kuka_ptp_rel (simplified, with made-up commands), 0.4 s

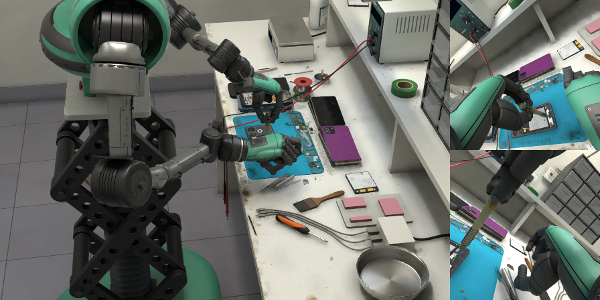R joints -7 32 -49 108 112 50 -86, 398 -94 815, 62 1 -79, 79 2 62, 16, tips 17 25 106, 17 68 107, 6 44 74, -10 41 66, -21 39 60. L joints 29 21 -69 119 -6 -105 82, 355 6 892, 2 2 -100, -96 -27 -3, 5, tips 15 -38 124, 24 -57 125, 6 -58 125, -10 -43 56, -22 -42 51. Torso joints 340. Base. Camera 75 -1509 1888, 9 81 -58, 99 -12 -1

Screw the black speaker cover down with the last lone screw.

R: PTP_REL {A1 -0.01, A2 -0.03, A3 -0.03, A4 -0.12, A5 -0.11, A6 -0.01, A7 0.12}
L: PTP_REL {A1 1.39, A2 -0.51, A3 -1.46, A4 -0.72, A5 0.12, A6 -1.41, A7 0.24}
L: GRIP(0.0)
